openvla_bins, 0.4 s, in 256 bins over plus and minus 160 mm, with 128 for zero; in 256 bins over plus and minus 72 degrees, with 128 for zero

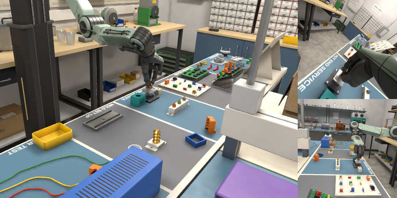R 4 -84 1248, -3 89 46, 45 -40 80, 8, tips 21 40 149, 31 67 150, 8 68 150, -13 51 68. Camera 1412, 6 -91 -41

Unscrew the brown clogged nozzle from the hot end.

128 128 128 128 128 128 35 128 124 128 128 134 128 128 133 128 128 128 129
